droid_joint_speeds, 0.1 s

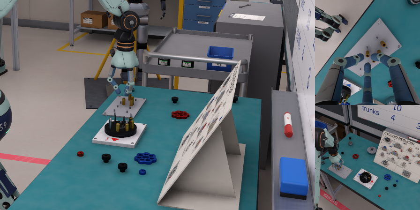R joints -36 30 106 -8 38 23, 373 285 60, -1 0 -100, 95 33 -1, 20, tips 0 -18 147, 16 9 146, -15 9 147. Torso joints 262. Base. Camera 957 -1376 656, -25 90 -34, 96 28 5

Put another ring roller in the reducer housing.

[0.00, 0.02, -0.03, 0.02, 0.02, -0.02, 0.86, 0.000, 0.000, 0.000, 0.000, 0.000, 0.000, 0.000, 0.000, 0.000, 0.000, 0.000, 0.000, 0.00]
